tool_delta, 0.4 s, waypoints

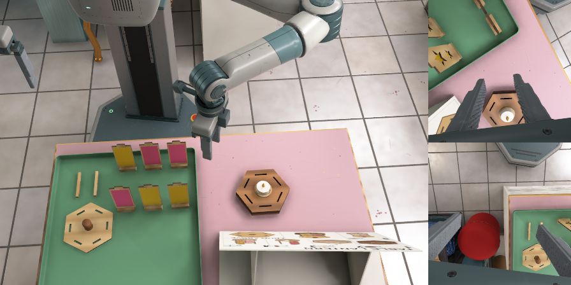R -530 906 795, 0 100 0, 99 0 -11, 128. L -16 1052 687, 0 100 -1, 35 1 94, 48. Base. Camera 2055, -1 83 55, 100 1 0

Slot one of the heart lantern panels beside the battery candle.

R500499501500500500500 L590498494500501454500 B500499500
